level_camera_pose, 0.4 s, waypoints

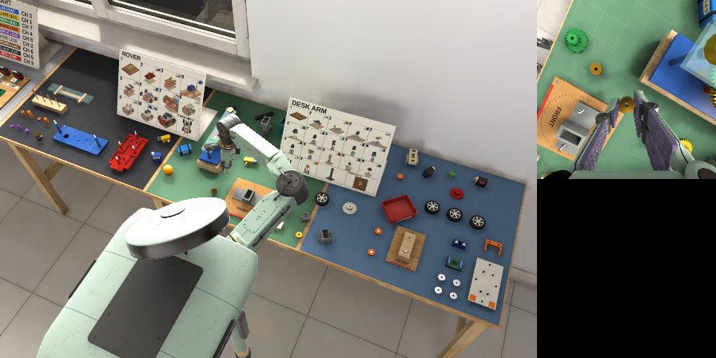R -221 1589 1179, -14 99 -1, -10 0 99, 23. Base. Camera 1669, -3 82 57, 100 3 0
R445897545486599499490500599023 B500500500

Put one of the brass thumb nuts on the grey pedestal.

R445906545486599499490499599012
